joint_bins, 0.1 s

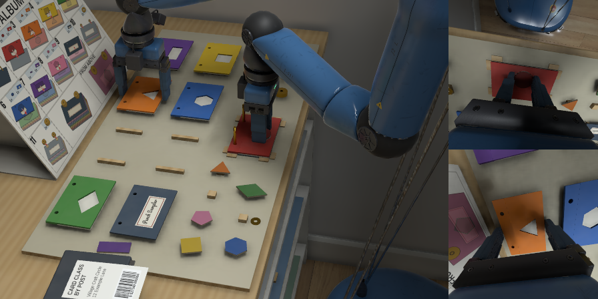R joints -11 48 29 0 -78 -80, 664 -98 30, 0 0 -100, -100 -3 0, 88. L joints -38 4 99 0 -103 38, 383 -18 29, 0 0 -100, 0 100 0, 37. Torso joints 730. Base. Camera 105 1167 918, 23 -76 -61, -96 -27 -2

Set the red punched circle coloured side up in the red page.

128 128 128 128 128 128 230 128 128 128 128 128 128 93 128 128 128 128
